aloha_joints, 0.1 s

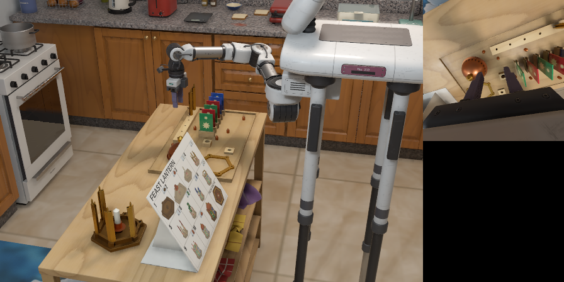R joints 72 101 -81 101 -76 96 37, 707 -166 209, 0 1 -100, -11 -99 -1, 45. Torso joints 668. Base. Camera 51 1801 1181, 22 -84 -49, -97 -24 -2
[1.249, 1.769, -1.416, 1.763, -1.334, 1.679, 0.652, 0.41, 0.668, 0.000, 0.000, 0.000]

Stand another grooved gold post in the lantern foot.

[1.297, 1.760, -1.429, 1.655, -1.365, 1.697, 0.459, 0.41, 0.668, 0.000, 0.000, 0.000]
